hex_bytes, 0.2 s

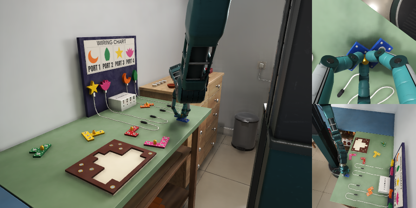R 130 401 992, 1 100 1, -48 1 -88, 6, tips 0 -9 151, 11 6 151, -11 6 151. Base. Camera 444, 0 33 95, 100 0 0

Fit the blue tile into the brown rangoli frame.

7AC89E6B592D778802CF6800800800800800800800800800800800800
